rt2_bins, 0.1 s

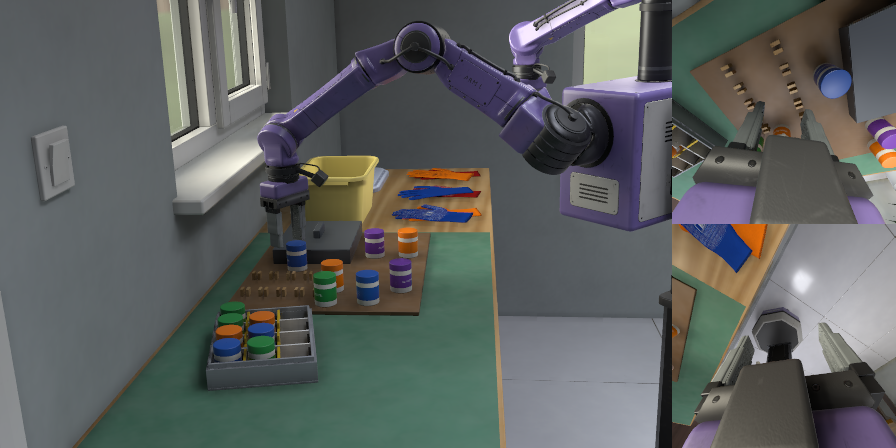R 513 -151 241, 0 0 -100, 0 -100 0, 94. L 514 541 107, 0 0 -100, 25 -97 0, 54. Base. Camera -914 1364 604, 80 -53 -28, -56 -83 -5

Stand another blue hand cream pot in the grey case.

0 128 128 128 128 128 128 0 138 119 127 128 128 128 109 128 128 128
